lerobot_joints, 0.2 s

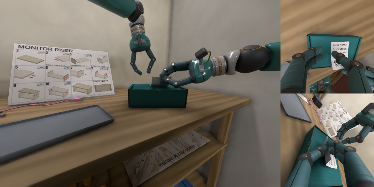R joints 62 79 -41 113 140 -20 -27, 547 -115 113, 40 88 -24, 62 -7 78, 0, tips 0 -5 145, 12 6 146, -12 8 146. L joints 132 26 -92 43 -61 84 -50, 631 -43 139, 1 -17 -98, -6 -98 17, 21, tips 0 20 145, 12 -19 147, -12 -19 146. Torso joints 381. Base. Head -3 13. Camera 188 -4 136, 97 -5 -23, -5 -100 0
{"right_j1.pos": 61.7, "right_j2.pos": 79.4, "right_j3.pos": -41.4, "right_j4.pos": 113.5, "right_j5.pos": 140.2, "right_j6.pos": -19.9, "right_j7.pos": -27.2, "right_grip.pos": 0, "right_thumb_x.pos": 0.0, "right_thumb_y.pos": -4.9, "right_thumb_z.pos": 145.2, "right_index_x.pos": 11.5, "right_index_y.pos": 5.9, "right_index_z.pos": 145.9, "right_middle_x.pos": -11.5, "right_middle_y.pos": 7.6, "right_middle_z.pos": 146.3, "left_j1.pos": 132.4, "left_j2.pos": 25.6, "left_j3.pos": -92.3, "left_j4.pos": 43.0, "left_j5.pos": -60.7, "left_j6.pos": 84.0, "left_j7.pos": -49.5, "left_grip.pos": 17, "left_thumb_x.pos": 0.0, "left_thumb_y.pos": 19.9, "left_thumb_z.pos": 145.4, "left_index_x.pos": 11.5, "left_index_y.pos": -18.6, "left_index_z.pos": 146.8, "left_middle_x.pos": -11.5, "left_middle_y.pos": -18.6, "left_middle_z.pos": 146.5, "t1.pos": 380.6, "forward.pos": 0.0, "left.pos": 0.0, "turn_left.pos": 0.0, "pan.pos": -2.7, "tilt.pos": 13.1}

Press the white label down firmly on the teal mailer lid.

{"right_j1.pos": 62.5, "right_j2.pos": 80.3, "right_j3.pos": -42.9, "right_j4.pos": 114.6, "right_j5.pos": 139.3, "right_j6.pos": -17.3, "right_j7.pos": -25.5, "right_grip.pos": 0, "right_thumb_x.pos": 0.0, "right_thumb_y.pos": -1.9, "right_thumb_z.pos": 143.9, "right_index_x.pos": 11.5, "right_index_y.pos": 3.8, "right_index_z.pos": 145.1, "right_middle_x.pos": -11.5, "right_middle_y.pos": 6.2, "right_middle_z.pos": 145.4, "left_j1.pos": 133.2, "left_j2.pos": 23.2, "left_j3.pos": -92.9, "left_j4.pos": 45.3, "left_j5.pos": -62.8, "left_j6.pos": 79.5, "left_j7.pos": -45.4, "left_grip.pos": 17, "left_thumb_x.pos": 0.0, "left_thumb_y.pos": 19.2, "left_thumb_z.pos": 145.2, "left_index_x.pos": 11.5, "left_index_y.pos": -19.1, "left_index_z.pos": 146.9, "left_middle_x.pos": -11.5, "left_middle_y.pos": -19.0, "left_middle_z.pos": 146.6, "t1.pos": 380.6, "forward.pos": -0.1, "left.pos": 0.0, "turn_left.pos": 0.0, "pan.pos": -2.7, "tilt.pos": 13.1}
